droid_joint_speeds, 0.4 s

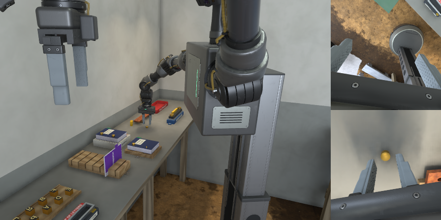R joints 47 79 -90 58 -49 14 3, 293 -756 39, 0 0 -100, 95 -31 0, 35. L joints -14 143 25 99 -81 51 122, 427 444 573, 0 0 -100, 0 -100 0, 110. Torso joints 900. Base. Camera 307 857 668, -8 -95 -31, -100 8 2

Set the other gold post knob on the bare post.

[-0.02, -0.02, -0.01, -0.03, 0.02, 0.02, -0.01, 0.68, 0.00, 0.00, 0.00, 0.00, 0.00, 0.00, 0.00, 0.00, 0.000, 0.000, 0.000, 0.000]
